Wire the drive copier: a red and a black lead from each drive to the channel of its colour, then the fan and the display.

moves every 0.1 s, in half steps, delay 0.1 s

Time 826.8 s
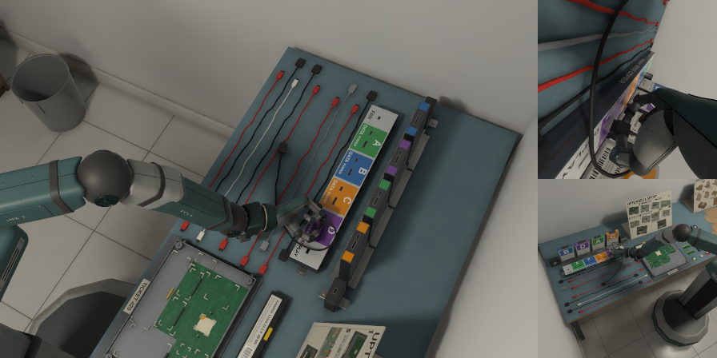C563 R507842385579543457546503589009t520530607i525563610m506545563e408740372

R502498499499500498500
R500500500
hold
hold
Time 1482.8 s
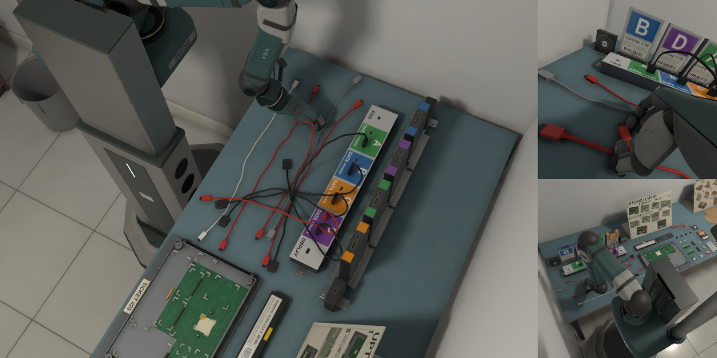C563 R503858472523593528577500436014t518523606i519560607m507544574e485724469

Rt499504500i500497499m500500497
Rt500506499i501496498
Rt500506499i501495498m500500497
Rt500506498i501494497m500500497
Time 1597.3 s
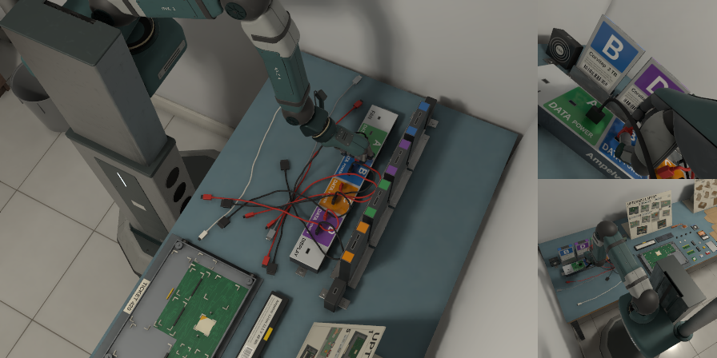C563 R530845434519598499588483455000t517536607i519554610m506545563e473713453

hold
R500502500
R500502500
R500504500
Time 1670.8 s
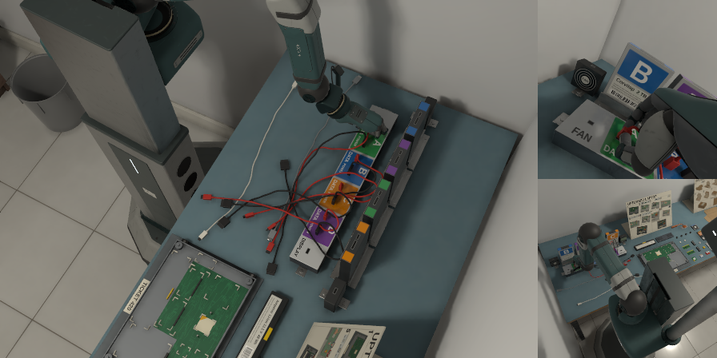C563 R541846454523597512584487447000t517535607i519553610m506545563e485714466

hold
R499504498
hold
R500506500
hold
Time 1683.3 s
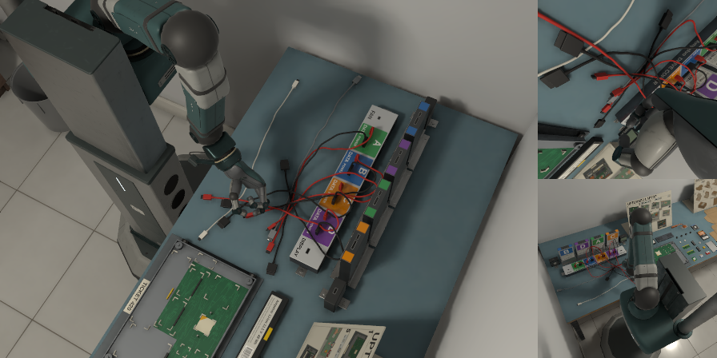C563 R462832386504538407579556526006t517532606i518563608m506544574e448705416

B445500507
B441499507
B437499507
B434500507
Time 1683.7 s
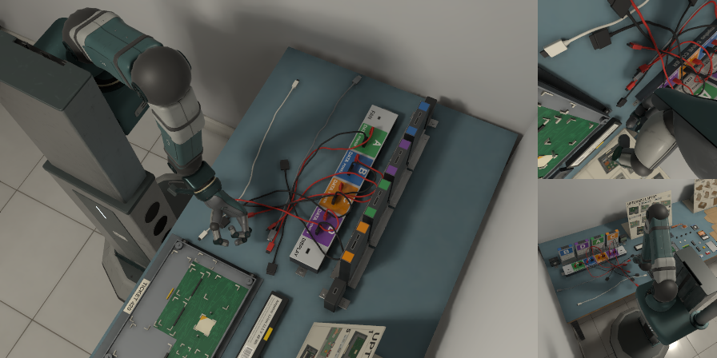C563 R451832366506538408578556528006t517532606i518563608m506544574e436705396

B431500506
B428499509
B426499510
B426499508
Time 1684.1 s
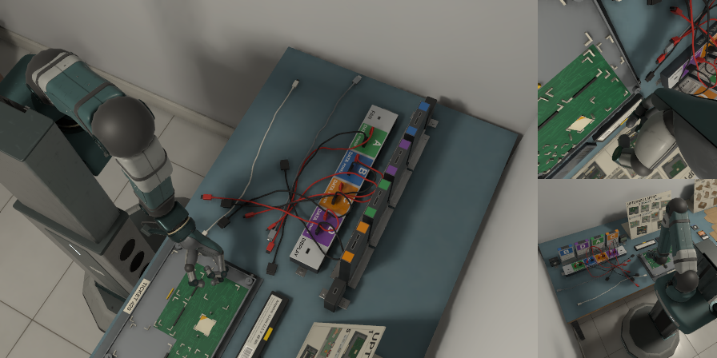C563 R438832341508538408578556530006t517532606i518563608m506544574e423705371

B426500506
B427500507
B428499509
B429499510
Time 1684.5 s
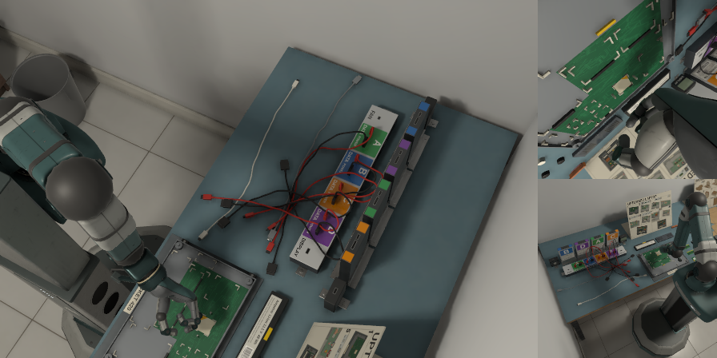C563 R425832315510538408577556532006t517532606i518563608m506544574e409705344

B431499507
B435500506
B438500506
B442500506
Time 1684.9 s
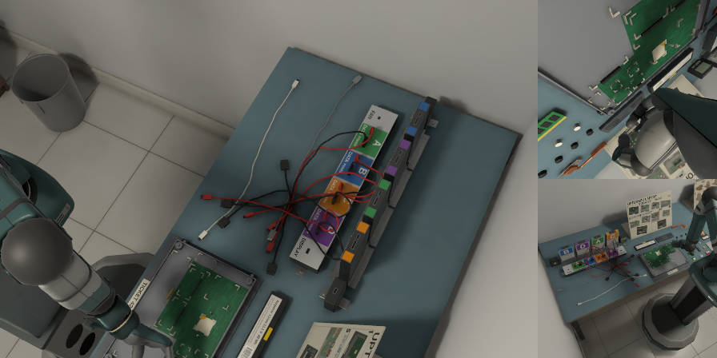C563 R414832291512538408576556533006t517532606i518563608m506544574e397705320

B447500507
B452500506
B458500505
B464500505
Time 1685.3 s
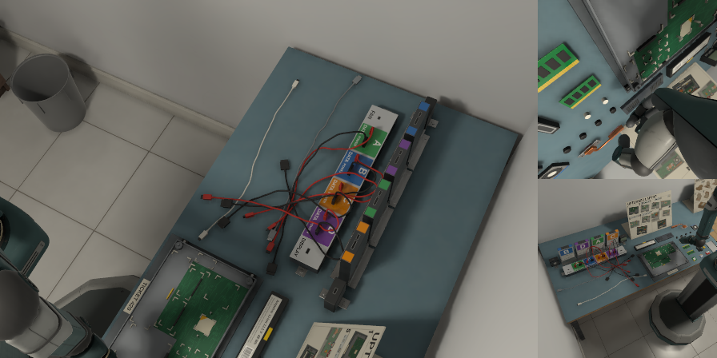C563 R406832274514538408576556534006t517532606i518563608m506544574e389705302

B470500504
B476500503
B483500502
B490500501
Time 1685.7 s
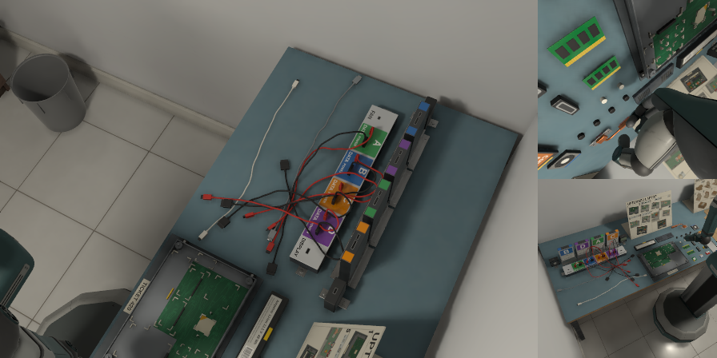C563 R402832264514538409575556535006t517532606i518563608m506544574e385705293

hold
hold
R535506527507496496500t500497500i500502500
R567512554516492492500
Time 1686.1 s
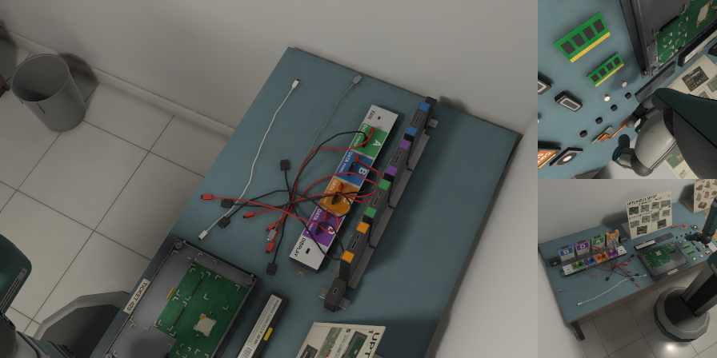C563 R404832266516539409576554537007t517531606i518563608m506544574e386706294

R580516569519490489500t500497500i500502500
R581514574519490489500
R575514580519490492500
R573514584520490494500
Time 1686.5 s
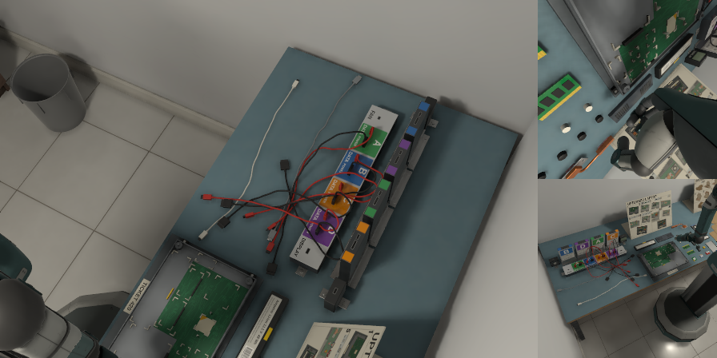C563 R421836281525550417576543548011t517529606i518565608m506544574e395706306

R567514590521492495500
R564512592521492495500
R557510596519490497500
R554510599519490497500
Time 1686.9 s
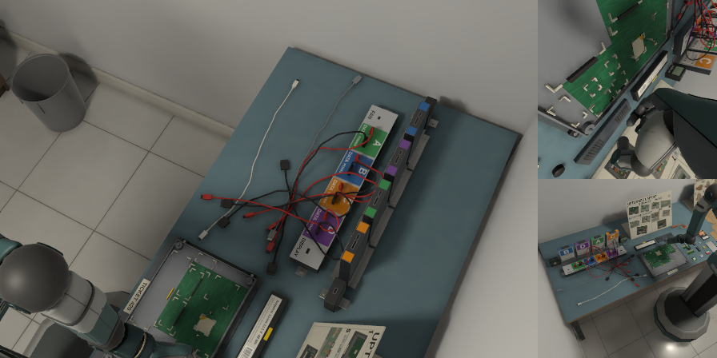C563 R434839300531560427574533559011t517529606i518565608m506544574e401707319

R549510602519492497500
R545510602521492498500
R537508605519492499500
R534508607519492499500
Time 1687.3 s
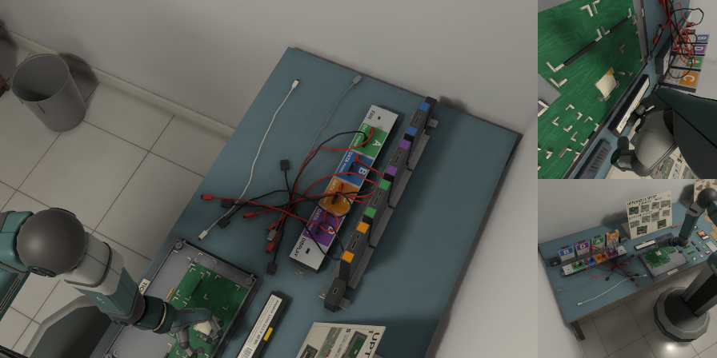C563 R444842321536570438571523567011t517529606i518565608m506544574e404707333

R528508609518492502500
R522508608518492502500
R516506610517492503500
R513506612518492505500
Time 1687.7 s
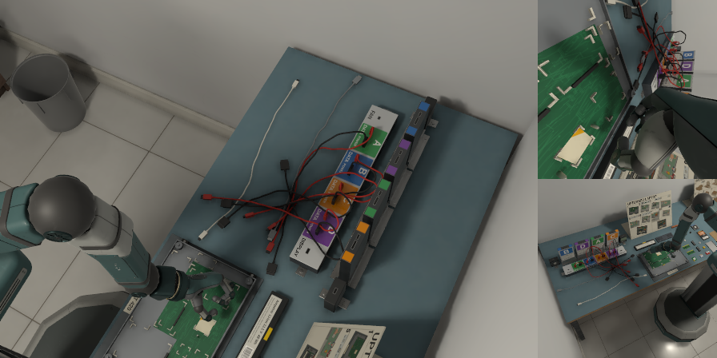C563 R449844343538577449567516573011t517529606i518565608m506544574e405708347

R508504613518494505500
R503504611518494505500
R495506612516494506500
R491504612516494506500
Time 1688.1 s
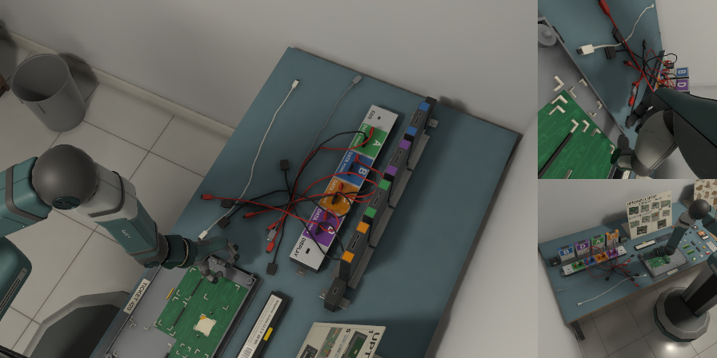C563 R450845367536585461563509577011t517529606i518565608m506544574e404708361

R485504611514494507500
R483504610514494507500
R477502609514494507500
R472502608513494508500
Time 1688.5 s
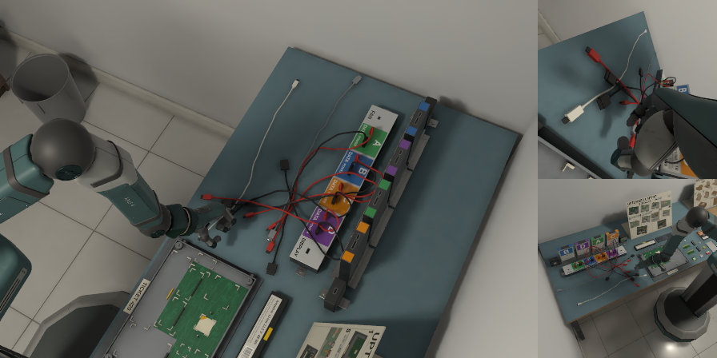C563 R447846390533590472559504581011t517529606i518565608m506544574e400709373

R470500599513494508500
R468500589510496508500
R469500583510496508500
R468502574510496508500
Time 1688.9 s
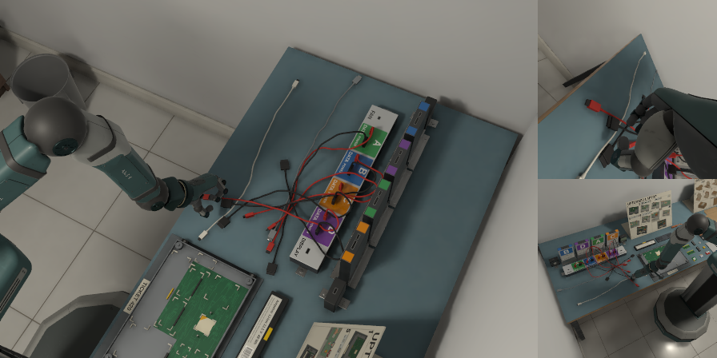C563 R440846409528594480556501583011t517529606i518565608m506544574e395709383

R477500549
hold
hold
hold
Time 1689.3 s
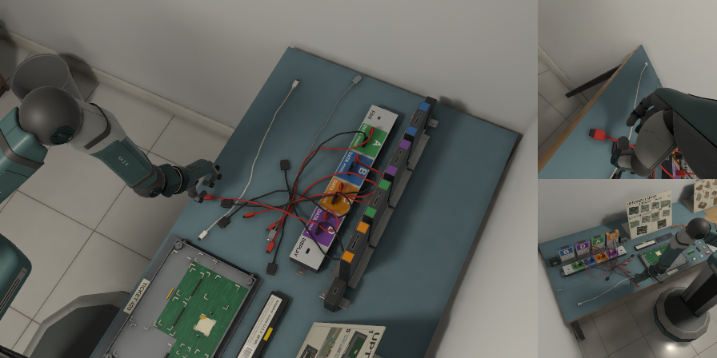C563 R438846415527595483555500584011t517529606i518565608m506544574e393710387

hold
R498500501
R498500501
hold
hold
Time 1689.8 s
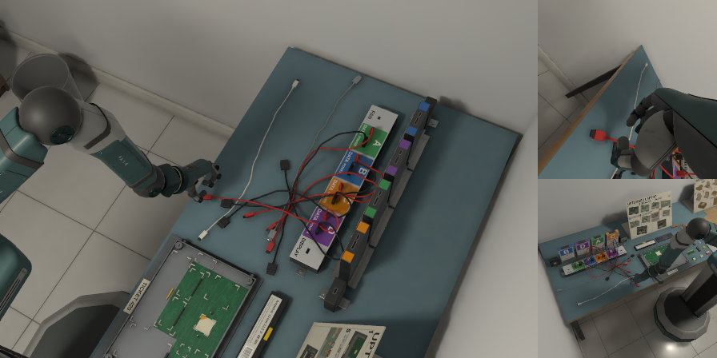C563 R437846416527595483555500584011t517529606i518565608m506544574e393710387

R496508501496490491500
R491514501493480483500
R488514501491476480500
R488512501492476477500
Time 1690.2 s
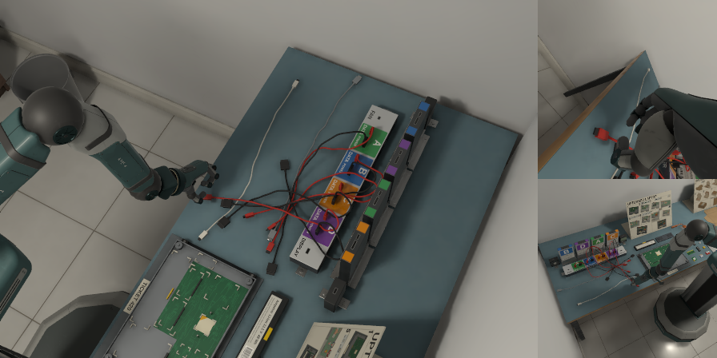C563 R436848416538591482545498589011t517529606i518565608m506544574e393713388

R488512501492478477500
R487512502492478477500
R487508502492478477500
R486506500492480477500
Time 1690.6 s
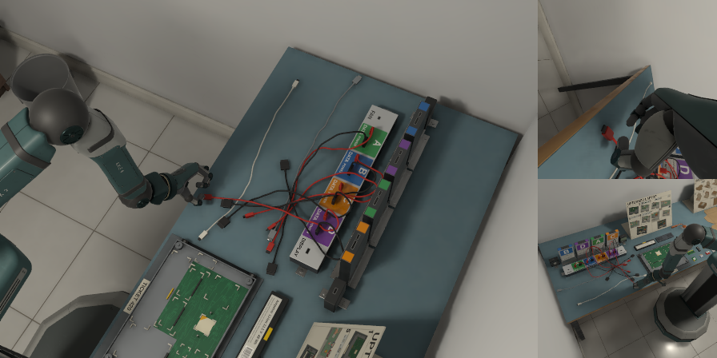C563 R434850416556582485529498596011t517529606i518565608m506544574e394718391

R486506497492480477500
R486504497490482478500
R490502499493488486500
hold
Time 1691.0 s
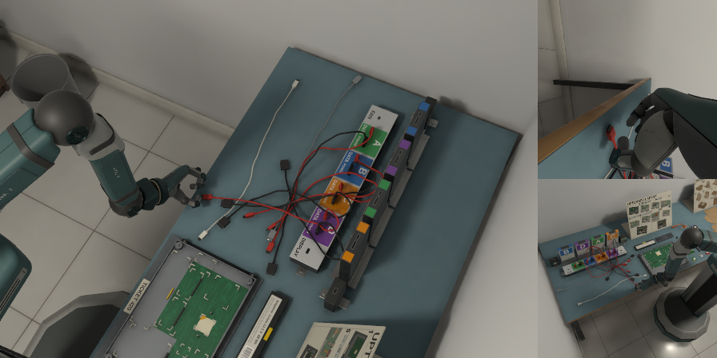C563 R432851416569572488517501599011t517529606i518565608m506544574e394722393

R500500500
hold
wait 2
R498484501
R497466502
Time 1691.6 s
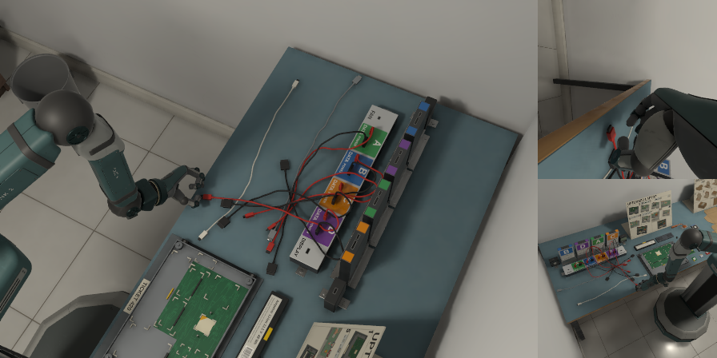C563 R432849416569571488517501599011t517529606i518565608m506544574e393720393

R493448504500498500500
R494434502
R496426486495502503500
R498428465489504509500
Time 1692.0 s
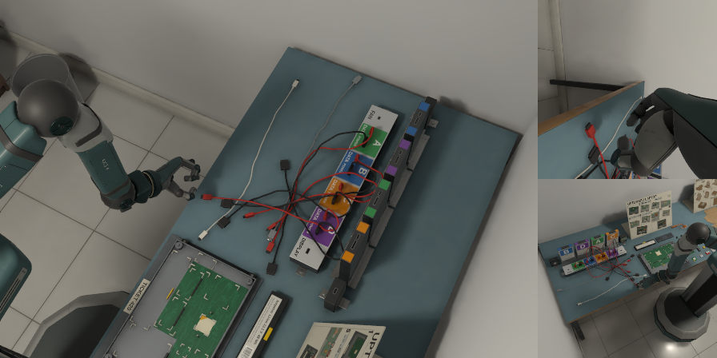C563 R431836415568572487516502599011t517529606i518565608m506544574e389707390

R499450438481506515500
R496476416475506520500
R492492406472506523500
R489496404472506526500
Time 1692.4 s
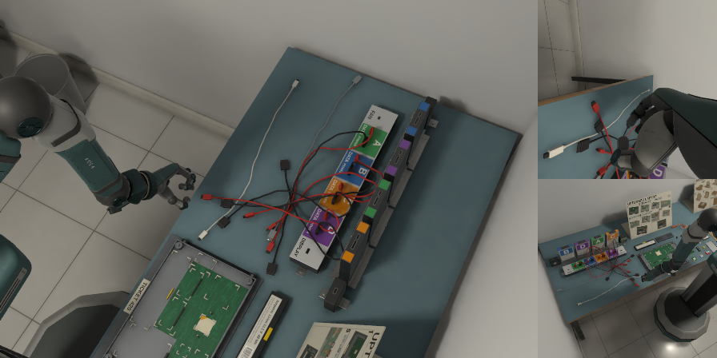C563 R429829399558577473519520596011t517529606i518565608m506544574e386693380

R483496403475506527500
R476496403476506528500
R469492403477506530500
R461488403478506532500
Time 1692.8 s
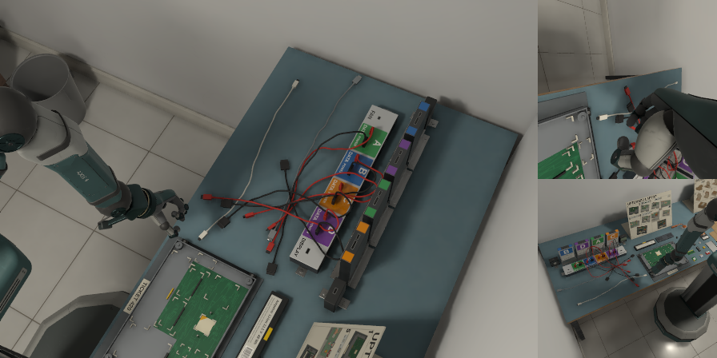C563 R423828379540580456516541590011t517529606i518565608m506544574e385686369

R455484408481504532500
R453482416482504531500
R470488445490504521500
R492496477496502508500
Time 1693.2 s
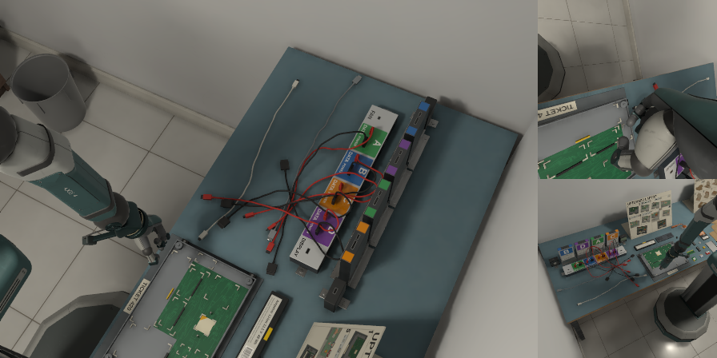C563 R413825363523581446509553584011t517528606i518565608m506544574e382681361

hold
hold
hold
hold
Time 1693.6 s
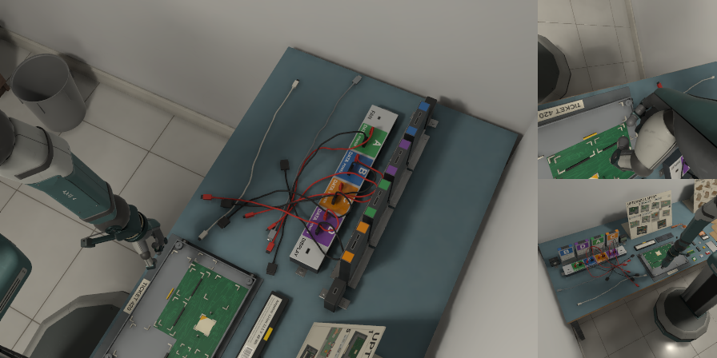C563 R413825362523581446509554584011t517528606i518565608m506544574e382681360

R502502499
hold
R501500497
hold
hold
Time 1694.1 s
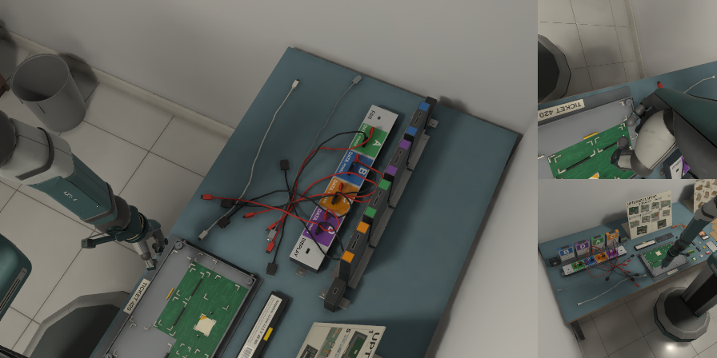C563 R414825362523581446509554584011t517528606i518565608m506544574e382681360

hold
B501500500
B506500499
B514500496
B522500493
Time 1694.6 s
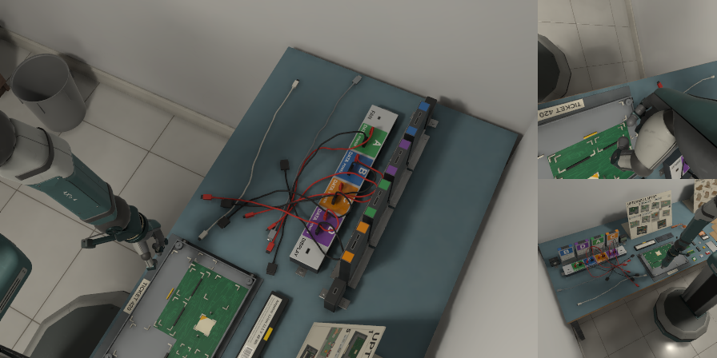C563 R414825363523581446509553584011t517528606i518565608m506544574e384681362

B529500491
B535500489
B542499487
B548499485
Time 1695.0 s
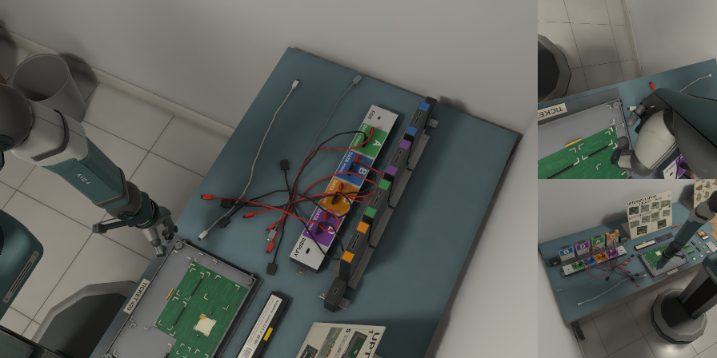C563 R421825372521581445511554584011t517528606i518565608m506544574e391681373

B554499485
B559499484
B563499482
B566499481
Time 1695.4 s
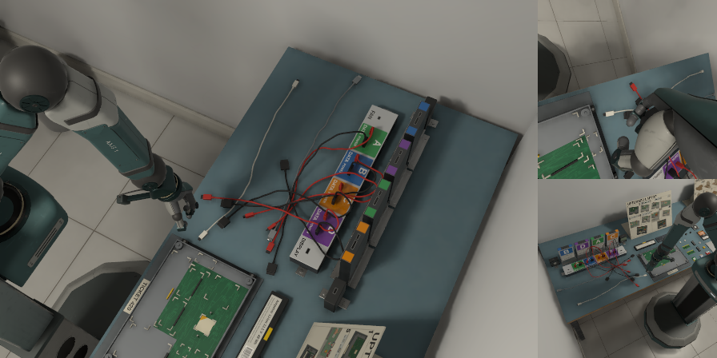C563 R433825389518581444516554583011t517528606i518565608m506544574e404681392

B569499480
B572499479
B573499479
B573498479
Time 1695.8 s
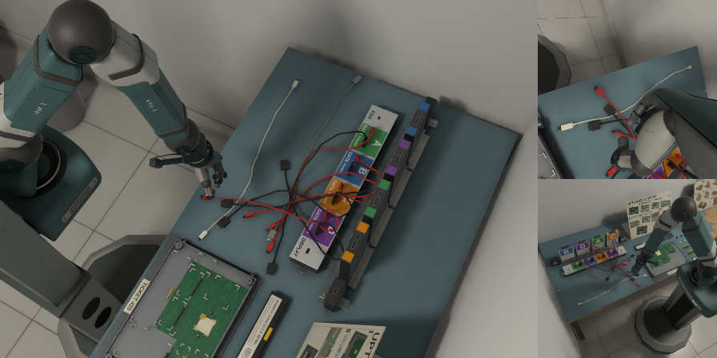C563 R449825409515581443520554582011t517528606i518565608m506544574e421681414

B573498478
B572499480
B571499481
B568499480
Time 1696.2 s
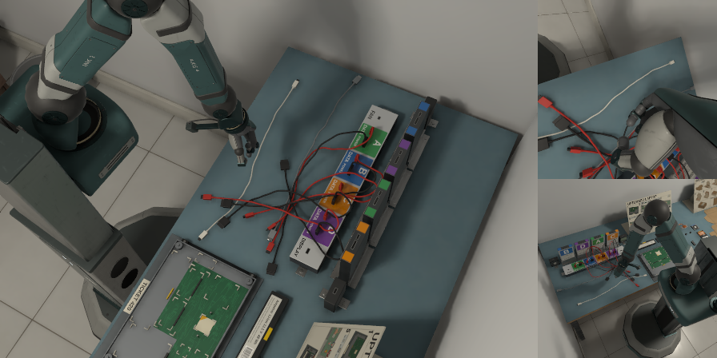C563 R468825429511581442525554580011t517528606i518565608m506544574e439681436

B564499480
B560499483
B556499484
B551499486
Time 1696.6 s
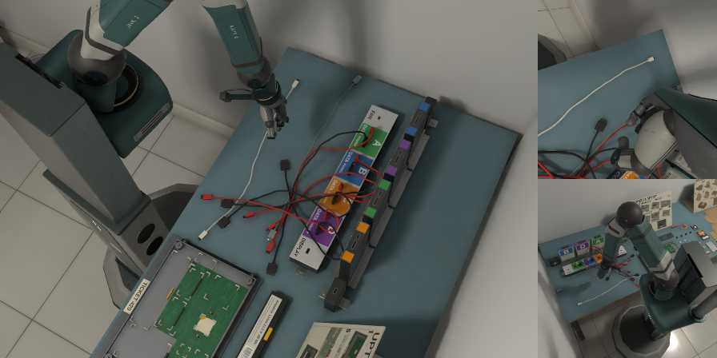C563 R485825445508581442530554579011t517528606i518565608m506544574e456681453

R500500500 B545499487
B539499489
B532499492
B524500494
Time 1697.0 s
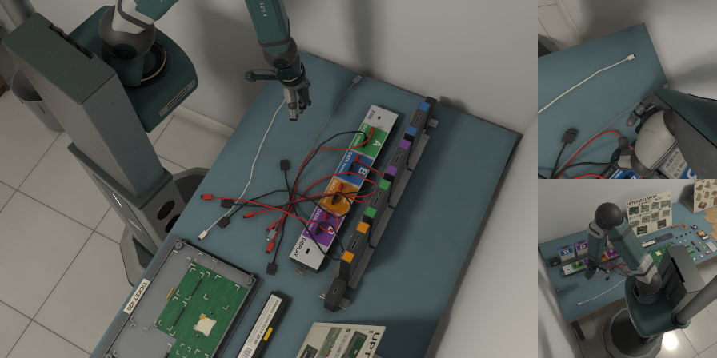C563 R497825456506581442533554578011t517528606i518565608m506544574e468681464

B517500496
B510500497
hold
hold
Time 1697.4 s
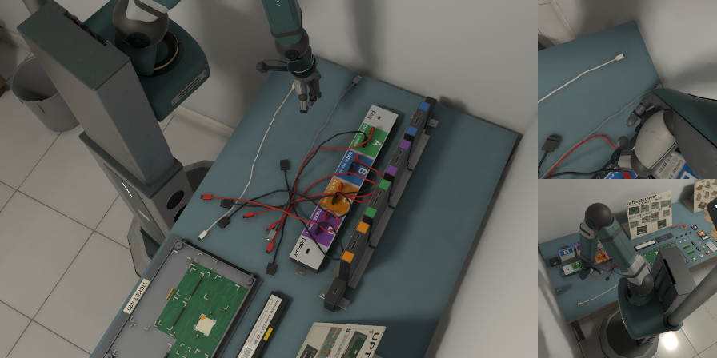C563 R502825460505581441534554577011t517528606i518565608m506544574e471681467

hold
hold
hold
R486518463499502514500
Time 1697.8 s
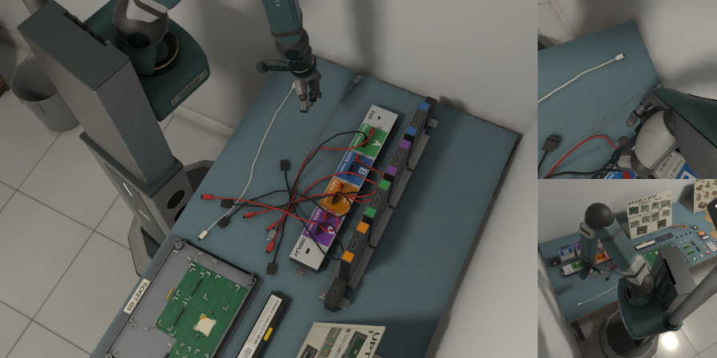C563 R501825459505581442534554577011t517528606i518565608m506544574e471681467

R469536427499502530500
R459544411501502537500
R453542414504504537500
R447538419508504537500
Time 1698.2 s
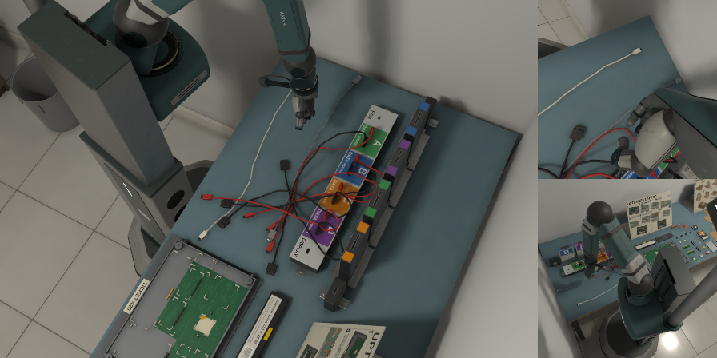C563 R494833445487580441523560577011t517528606i518565608m506544574e478689454

R442534425513502536500
R438532433517502534500
R435528440518504532500
R433526449522504530500
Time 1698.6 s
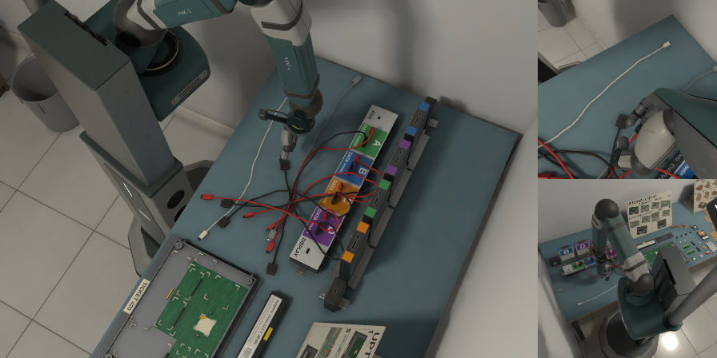C563 R480840429466579450510556582011t517528606i518565608m506544574e479698437

R434524455524504527500
R433520462526506526500
R434518468528506522500
R434516473529506521500
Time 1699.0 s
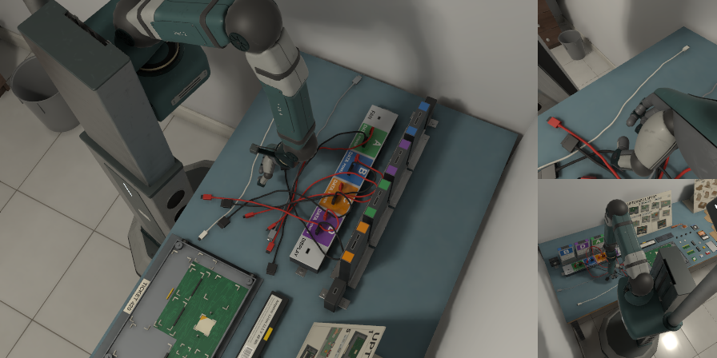C563 R465845420449579466503541591011t517528606i518565608m506544574e476708421

R436514477532506518500
R437512480533508516500
R438510484534508512500
R440508488534508509500
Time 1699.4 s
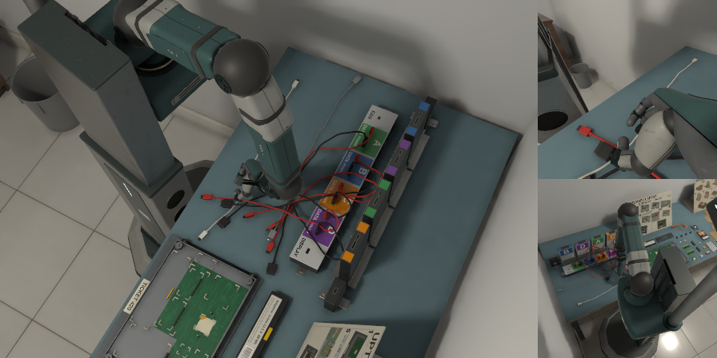C563 R450847416438578489505518598011t517528606i518565608m506544574e469719406

R447506493531510507500
R468504498519506505500
hold
hold
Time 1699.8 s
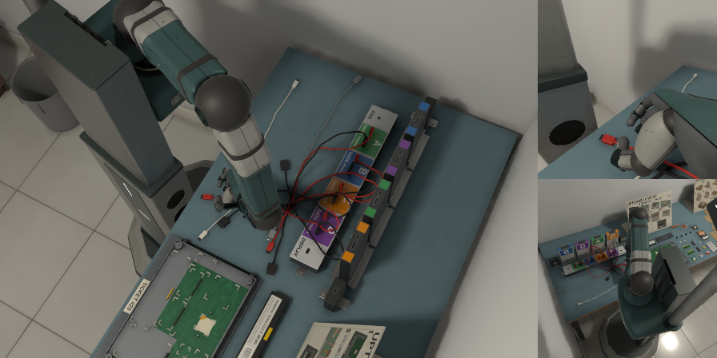C563 R440848415435576507510499600011t517528606i518565608m506544574e463725400

hold
hold
hold
hold
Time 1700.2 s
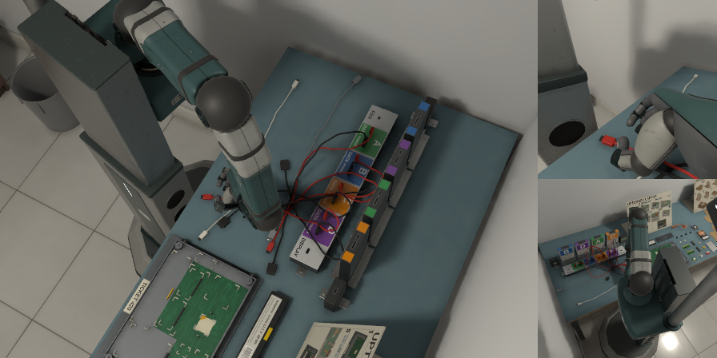C563 R441848415435575506509500600011t517528606i518565608m506544574e463725400

hold
R499498502
hold
R500500500
hold
R492514501500502497500
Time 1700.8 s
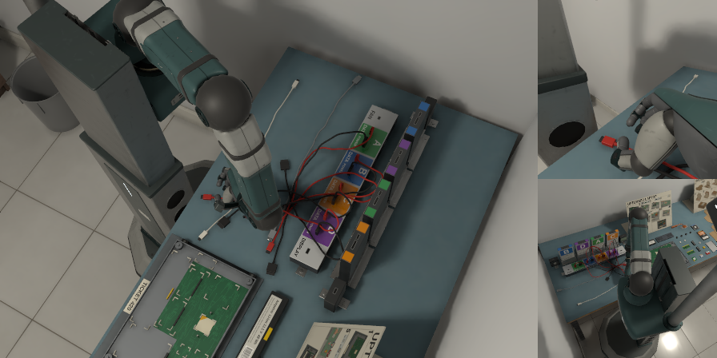C563 R441848415435575506509500600011t517528606i518565608m506544574e463725400

R472536503499504489500
R462548506498504486500
R466542504498504486500
R480528502497502490500
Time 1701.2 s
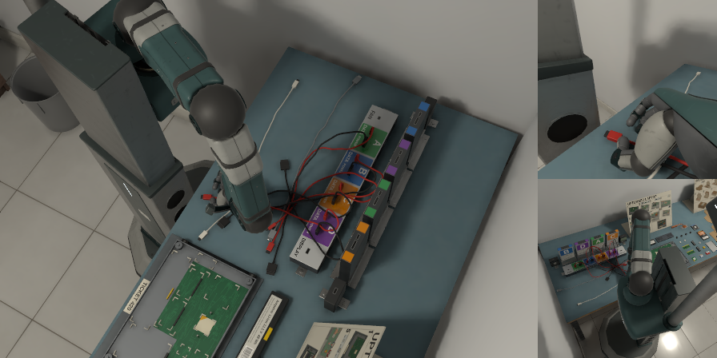C563 R436856416441580507512500599011t517528606i518565608m506544574e458729395

R492512501
hold
R500504500500500500500t500504501i500496501
hold
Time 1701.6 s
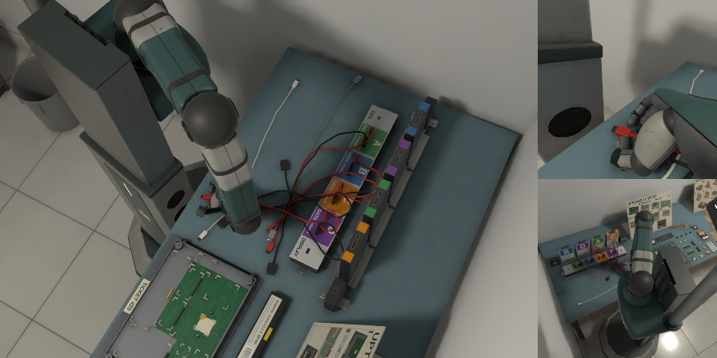C563 R434858416443582507513500599010t518529606i518565607m506544574e456730394

hold
Rt499503500i500495500
Ri500495500
Rt499499500
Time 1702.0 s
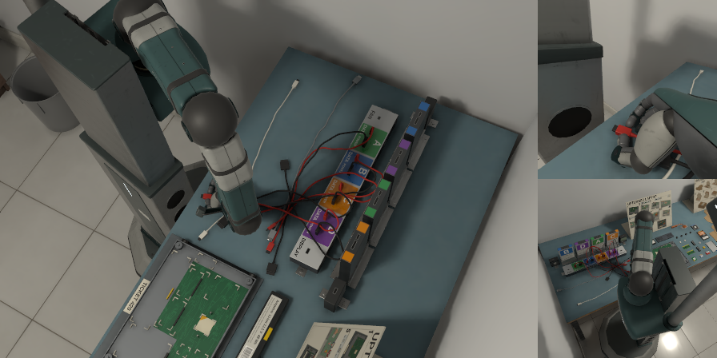C563 R434858416443582507513500599004t518533606i518561608m506544574e456730394

Rt499499499i500499499
Rt500504498i501496498m500500498
Rt500509496i501492496m500500497
Rt500510496i501491496m500500497
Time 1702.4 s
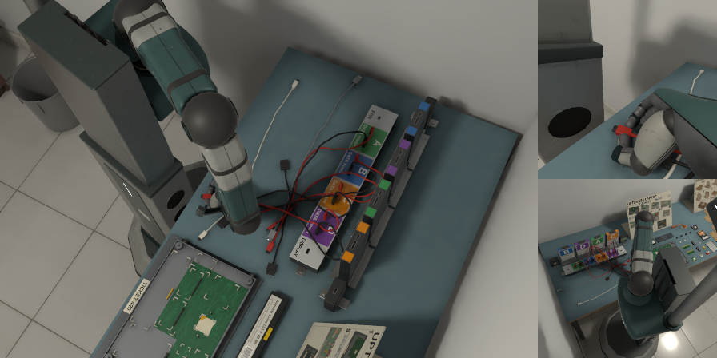C563 R434858416443582507513500599003t519533605i519559607m506544573e456730394

Rt501510496i502490496m500500497
Rt500511495m500500497
Rm500500497
Rm500500497
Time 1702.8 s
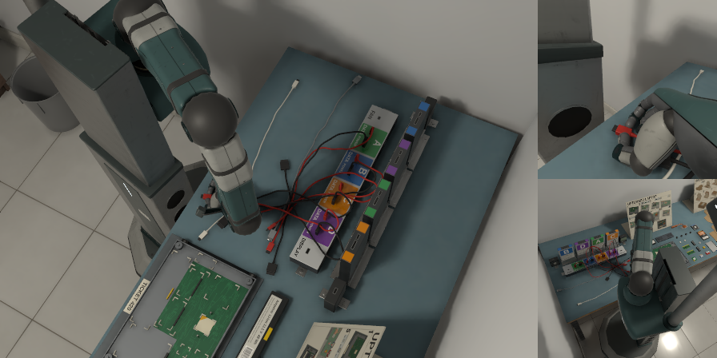C563 R434858416443582507513500599002t519534606i519559607m506544569e456730394

hold
Rt500510495m500500497
hold
Rm500500497
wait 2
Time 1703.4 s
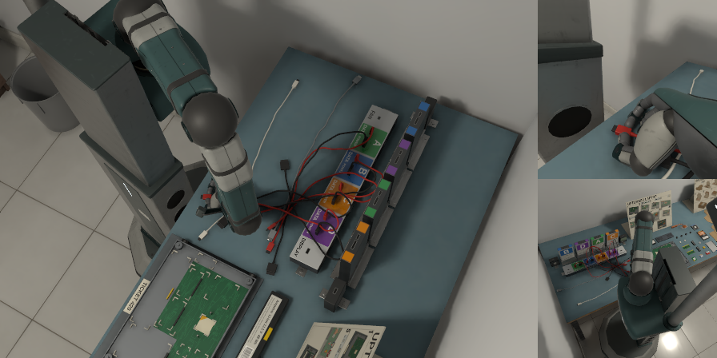C563 R434858416443582507513500599002t519534606i519559607m506544564e456730394

R502486501m500501498
R503468500
R506446499t501508496i501491495
R510434497499498502500t500505498i500494497
